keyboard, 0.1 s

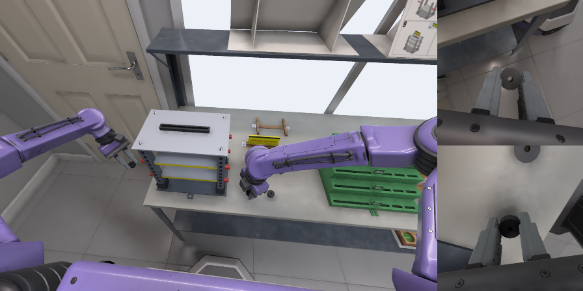R 117 615 264, 0 100 0, 44 0 -90, 27. L -364 604 385, 36 90 -25, -57 0 -82, 25. Base. Head 6 52. Camera 654, 0 78 62, 100 0 0

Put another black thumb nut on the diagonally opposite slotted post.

R> x10 L> x10
